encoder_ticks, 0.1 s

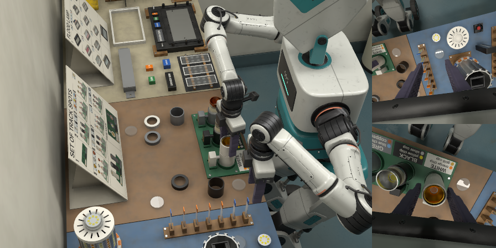R joints 105 2 -96 101 -77 81 -98, 331 68 102, 0 0 -100, -26 96 0, 64. L joints 146 78 -110 117 -63 115 -137, 311 370 267, 0 0 -100, 0 100 0, 55. Torso joints 279. Base. Camera 570 1162 1422, -6 -67 -74, -100 9 0
3239,2068,953,3197,1176,2975,936,64,3704,2934,801,3377,1332,3359,489,55,279,0,0,2048

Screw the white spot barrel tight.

3217,2069,972,3196,1159,2997,673,48,3704,2935,801,3377,1332,3359,489,55,279,0,0,2048
